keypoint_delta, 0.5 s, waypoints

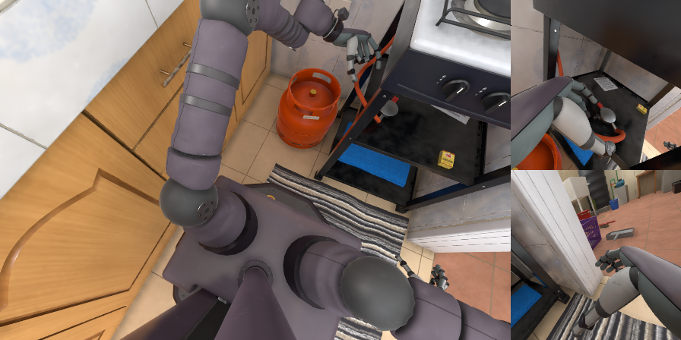R 588 866 -29, 25 55 80, 96 -4 -27, 114, tips 15 -24 137, 21 109 141, 4 109 141, -13 110 136, -28 111 118. L 349 533 541, 44 56 -70, -85 0 -53, 56, tips 15 8 140, 15 -91 141, 7 -35 80, -9 -32 70, -22 -32 63. Camera 1082, 0 93 36, 100 0 0

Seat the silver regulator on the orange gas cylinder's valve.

R500500500500500500500500500 L602552494443504496467503465t500500501i500500500m500500500r500500500l500500500
